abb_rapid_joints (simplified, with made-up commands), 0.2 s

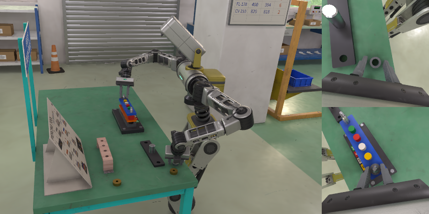R joints 87 65 -89 112 -74 64 -38, 423 -185 128, 9 49 -87, 99 -17 0, 29. L joints 92 114 -117 117 -71 73 -104, 196 390 17, -8 -49 -87, -99 16 0, 46. Torso joints 417. Base. Camera 505 1631 861, -16 -90 -40, -99 15 6
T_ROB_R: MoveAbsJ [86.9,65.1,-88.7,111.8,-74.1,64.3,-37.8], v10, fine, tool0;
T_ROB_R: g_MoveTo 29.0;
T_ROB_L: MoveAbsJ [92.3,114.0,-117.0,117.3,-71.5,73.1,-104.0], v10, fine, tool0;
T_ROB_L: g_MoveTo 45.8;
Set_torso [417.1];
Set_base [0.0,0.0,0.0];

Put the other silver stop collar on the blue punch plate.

T_ROB_R: MoveAbsJ [86.8,65.0,-88.7,111.8,-74.2,64.3,-37.8], v10, fine, tool0;
T_ROB_R: g_MoveTo 0.0;
T_ROB_L: g_MoveTo 5.8;
